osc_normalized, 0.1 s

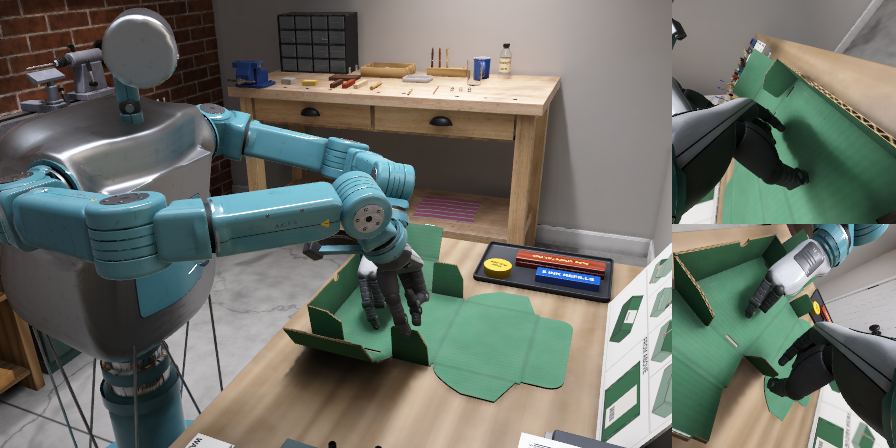R 663 -94 76, 28 -18 -94, 8 98 -16, 14, tips 15 27 124, 15 67 125, 6 44 74. L 583 17 17, 22 -1 -98, 2 100 -1, 49, tips 15 -3 124, 15 -90 125, 6 -43 74. Base. Camera 884 -813 563, -39 83 -40, 91 41 -4

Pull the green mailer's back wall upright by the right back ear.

[0.000, 0.000, 0.000, 0.000, 0.000, 0.000, 0.70, 0.000, 0.000, 0.000, 0.000, 0.000, 0.000, 0.000, 0.000, 0.000, 0.000, 0.000, 0.000, 0.000, 0.000, 0.000, 0.01, 0.000, 0.000, 0.000, 0.000, 0.000, 0.000, 0.000, 0.000, 0.000, 0.000, 0.000, 0.000]
